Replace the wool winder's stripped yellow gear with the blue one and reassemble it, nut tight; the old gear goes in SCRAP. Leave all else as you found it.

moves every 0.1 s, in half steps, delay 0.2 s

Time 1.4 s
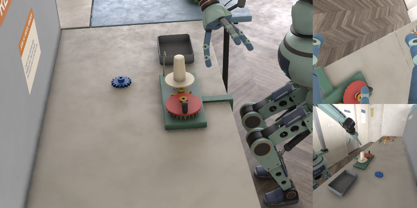C535 R547698592537563432424478439142t500418647i571541647m429541647e585609674

hold
B501502500
B502506500
B503511500
B505517500
B507522500
B509526500
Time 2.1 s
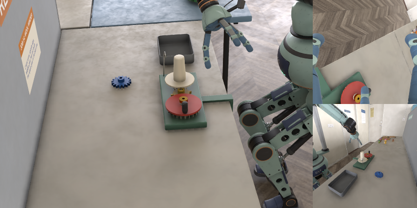C535 R547698589537563432424478439142t500418647i571541647m429541647e584609672

B510530500
B511533500
B512535500
B512536500
B512536500
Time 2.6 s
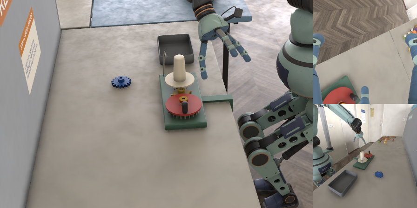C535 R542698573537563432424478439142t500418647i571541647m429541647e580609657

B511535500
B511534500
B511532500
B509528500
B508525499
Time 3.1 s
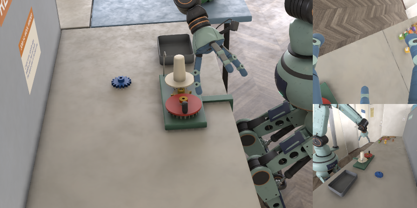C535 R537698553537563432424478439142t500418647i571541647m429541647e575609637

B507520499
B505515500
B503509501
B501504500
hold
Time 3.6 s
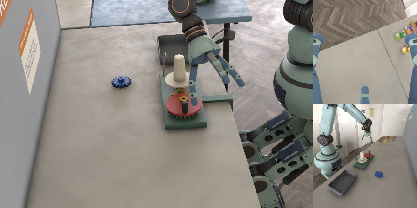C535 R534698542537564432424479439142t500418647i571541647m429541647e572609625

hold
hold
hold
R495506509507504498500t500504500i496498500m504498500
R490512520515508498500t500512500i490494500m510494500
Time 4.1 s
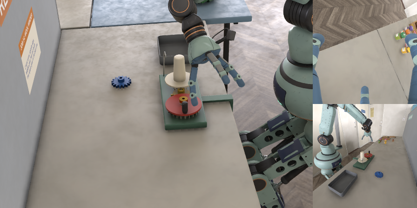C535 R534698542537563432424478439142t500418647i571541647m429541647e571609624

R482518530521512498500i490494500m510494500
R480522540528516496500t500510499i491495499m509495499
R476526543530520497500t500506500i491495500m509495500
R476526545532522497500t500505500i490495500m510495500
R478526546532522499500t500505500i490494500m510494500
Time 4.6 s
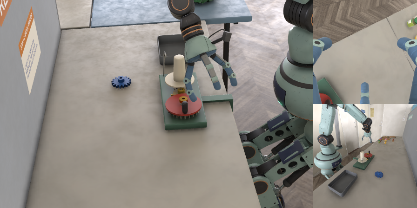C535 R530703549532574441417492445119t500432647i558534647m442534647e572608625

R476526545532522499500t500507500i490494500m510494500
R476526543529522500500t500508500i490494500m510494500
R476528543529524500500t500508500i490494500m510494500
R478528544530526503500t500508500i490494500m510494500
R476528543528526504500t500508500i490494500m510494500
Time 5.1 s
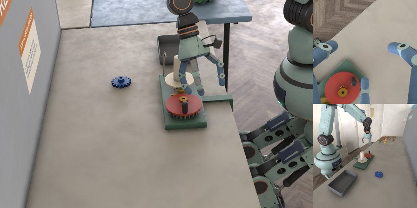C535 R523711562522588458407506463090t500442647i544525647m456525647e573608626

R476526543528526504500t500509500i496497500m504497500
R476526543528526504500t500510500i496498500m504498500
R476528543527526506500t500512500
R477528541525526508500t500504499i491495498m509495498
R480526540524524509500t500504500i499499500m501499500
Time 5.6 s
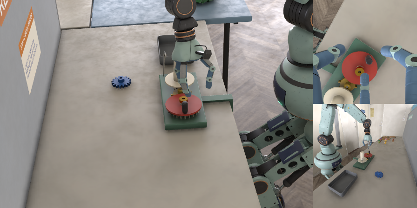C535 R517718574512597478401509489066t500455647i534520647m466519647e572608625

R481522536520522508500t500507499i492495498m508495498
R485518529517518507500t500503501i503502501m497502501
R489516524515514507500t500501500
R493510517511510505500
R495506511505508504500
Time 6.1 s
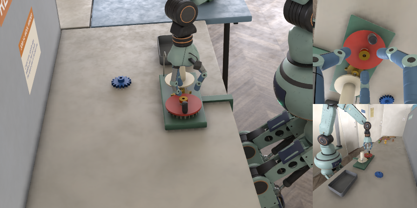C535 R512724584503600494400504509051t500464646i528516646m472516646e570610624

hold
R499502502502500501500
hold
R500500500
R500502500t500504500i497498500m503498500
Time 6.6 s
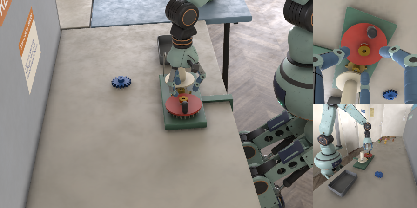C535 R510726587500600500401500514058t500463646i532519647m468519647e569610623

R499512502t500506499i492495498m508495498
R501526502t500503500i497498500m503498500
R501532502t500507498i490494497m510494497
R500530500t500500501i502501501m498501501
R500528500
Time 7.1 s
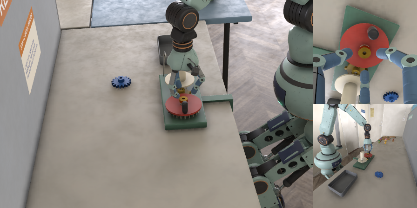C535 R510729587500600500401500514048t500467646i527516646m473516646e568611623

R500530500t500497501
R500526500i502501500m498501500
R500518500t500506500i494497500m506497500
R500510500t500512500i489494500m511494500
Rt500512500i489494500m511494500
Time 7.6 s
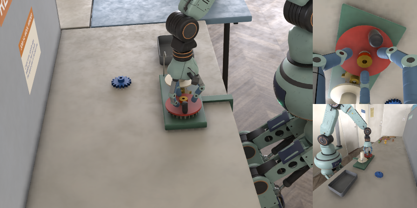C535 R510737587500600500401500514049t500467647i528516647m472516647e564614621

Rt500502499i497498499m503498499
Rt500509496i488493494m512493494
Rt500504499i495497498m505497498
Rt500512496i486492494m514492494
R500500500t500518492i477487487m522488488
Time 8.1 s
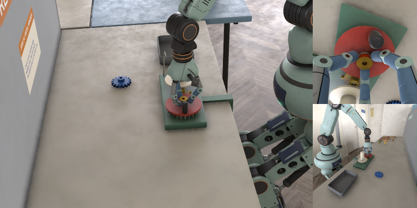C535 R510738587500600500401500514023t500480645i517510645m484509645e564614620

Rt500515493i480488489m519489490
Ri482489489m517490490
Ri482490490
R500500500500498500500
R500500500500478500500
R500500500500456500500
R500500500500446500500
R499500502500444500500t500516492i482487488m522491487
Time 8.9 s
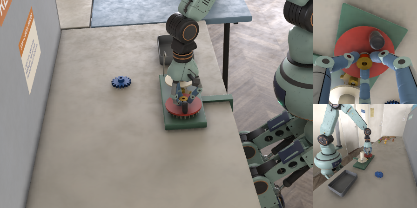C535 R510738587500600500401500512021t500481646i516509645m484509645e564614620

R499500502500444500500t500519490i481483486m526491485
R500500500500442500500t500517491i483482487m524494487
R500500500500444500500t500514493i486482489m522498490
R500500500502440501500t500516492i485478487m525499488
R501498498501422502500t500518491i484475485m528500486
